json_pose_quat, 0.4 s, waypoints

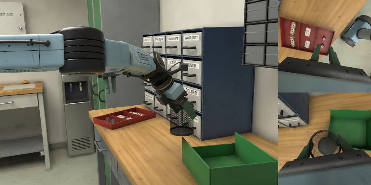R 680 -133 181, 60 8 -80, 13 -99 0, 79. L 552 385 181, 5 -12 -99, -92 -39 0, 27. Camera 256 -906 420, 32 93 -19, 94 -33 -4
{"right": {"position": [0.680, -0.133, 0.181], "rotation": [0.020, -0.946, -0.065, -0.316], "gripper": 0.079}, "left": {"position": [0.552, 0.385, 0.181], "rotation": [0.036, 0.832, -0.551, 0.053], "gripper": 0.027}}

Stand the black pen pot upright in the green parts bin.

{"right": {"position": [0.725, -0.255, 0.182], "rotation": [-0.006, -0.948, 0.010, -0.319], "gripper": 0.070}}
